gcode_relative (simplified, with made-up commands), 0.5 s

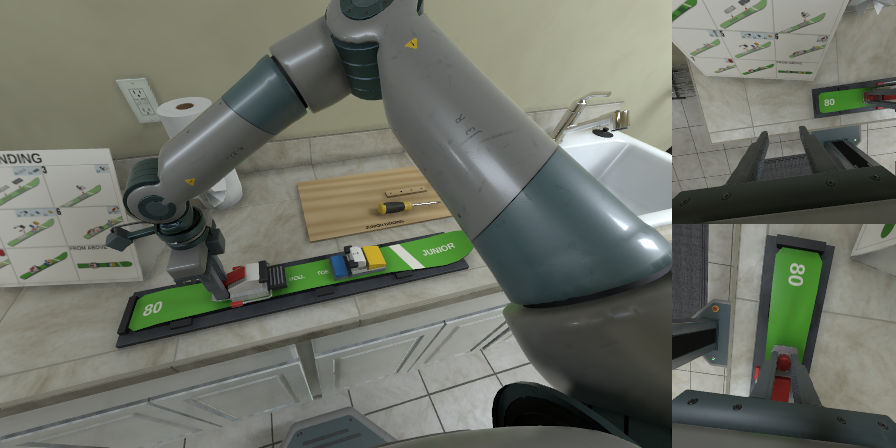R 451 156 50, 0 0 -100, 100 1 0, 23. L 440 482 283, 0 0 -100, 1 -100 0, 56. Base. Head -14 46. Camera 133 -16 524, 67 -16 -72, -23 -97 0

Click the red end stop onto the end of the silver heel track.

T1 G91 G1 X0.4 Y-0.6 Z4.2 A-0.1 B-0.1 C-0.1 S37.9
T2 G91 G1 X-0.3 Y-0.1 Z0.1
